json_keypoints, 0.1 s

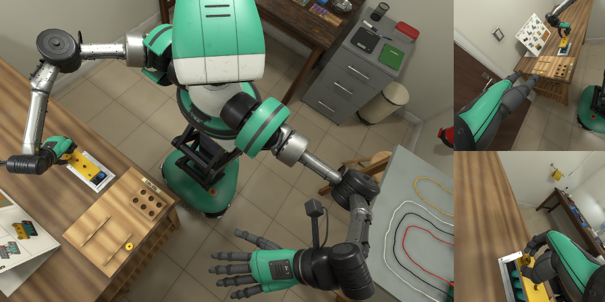R 488 -282 962, -2 2 -100, -70 -72 0, 26, tips 15 26 124, 24 67 125, 6 68 125, -10 41 66, -22 40 59. L 342 387 1222, -17 -9 -98, -79 61 8, 49, tips 69 -87 87, 34 -146 93, 6 -157 98, -23 -147 95, -49 -123 82. Base. Camera 439 268 1798, -39 -15 -91, -62 77 14
{"right": {"points": [490.4, -284.4, 1081.6, 504.3, -265.8, 961.6, 472.1, -298.9, 961.7], "thumb": [15.4, 26.4, 123.8], "index": [24.0, 67.3, 125.1], "middle": [6.3, 67.9, 125.2], "ring": [-10.1, 40.5, 66.0], "little": [-21.6, 39.6, 58.9]}, "left": {"points": [362.8, 398.1, 1340.1, 315.0, 408.4, 1225.3, 369.4, 366.5, 1219.5], "thumb": [69.0, -87.5, 86.7], "index": [33.9, -145.9, 93.4], "middle": [5.7, -156.8, 97.7], "ring": [-23.0, -146.8, 95.1], "little": [-49.0, -123.5, 81.9]}, "base": [0.0, 0.0, 0.000]}

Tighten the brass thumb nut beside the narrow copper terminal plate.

{"right": {"points": [490.4, -284.1, 1082.1, 494.4, -260.1, 962.4, 481.5, -304.7, 962.0], "thumb": [15.6, 26.2, 123.8], "index": [24.0, 66.6, 125.1], "middle": [6.3, 68.0, 125.1], "ring": [-10.1, 40.0, 66.1], "little": [-21.9, 39.7, 58.7]}, "left": {"points": [362.7, 398.0, 1340.2, 314.8, 408.6, 1225.3, 369.6, 366.4, 1219.6], "thumb": [68.8, -88.2, 86.8], "middle": [5.1, -156.9, 97.6], "ring": [-22.7, -147.9, 93.1], "little": [-48.2, -124.0, 82.7]}}
